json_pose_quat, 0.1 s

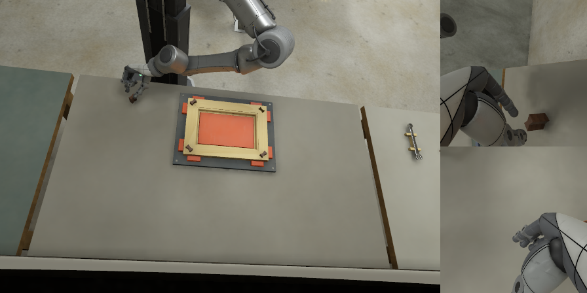R 608 -10 558, 44 88 17, 89 -45 2, 104, tips 9 -10 133, 25 112 135, 7 113 135, -11 113 131. L 363 192 57, 61 -7 -79, 11 99 0, 11, tips 15 -31 134, 17 -70 136, 7 -47 80, -11 -43 71. Base. Camera 772 671 955, -40 -9 -91, -49 86 14
{"right": {"position": [0.608, -0.010, 0.558], "rotation": [0.396, -0.545, -0.342, -0.655], "gripper": 0.104, "thumb": [0.009, -0.010, 0.133], "index": [0.025, 0.112, 0.135], "middle": [0.007, 0.113, 0.135], "ring": [-0.011, 0.113, 0.131]}, "left": {"position": [0.363, 0.192, 0.057], "rotation": [0.327, 0.051, 0.944, -0.019], "gripper": 0.011, "thumb": [0.015, -0.031, 0.134], "index": [0.017, -0.070, 0.136], "middle": [0.007, -0.047, 0.080], "ring": [-0.011, -0.043, 0.071]}, "base": [0.000, 0.000, 0.000]}

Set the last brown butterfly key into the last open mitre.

{"right": {"rotation": [0.396, -0.545, -0.341, -0.655]}, "left": {"position": [0.364, 0.191, 0.049], "rotation": [0.326, 0.055, 0.944, -0.020], "index": [0.016, -0.070, 0.136]}}
